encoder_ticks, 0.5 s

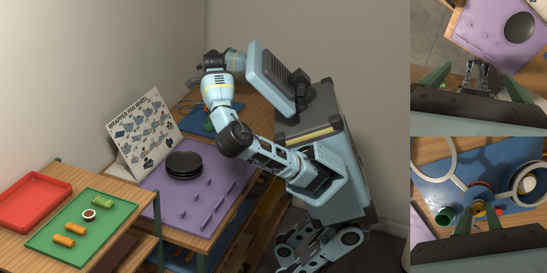R joints 126 68 -105 52 96 -89 4, 496 -665 964, 0 0 -100, -35 -94 0, 28. L joints 146 19 -76 84 -60 115 -104, 425 76 1266, 0 0 -100, 0 -100 0, 110. Torso joints 422. Base. Camera 286 1674 2193, 9 -84 -54, -99 -10 0
3478,2820,854,2636,3146,1039,2090,28,3714,2265,1188,3005,1361,3356,861,110,422,0,0,2048

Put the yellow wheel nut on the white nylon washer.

3493,2820,830,2635,3162,1047,2609,0,3716,2264,1188,3002,1361,3358,860,110,421,0,0,2048
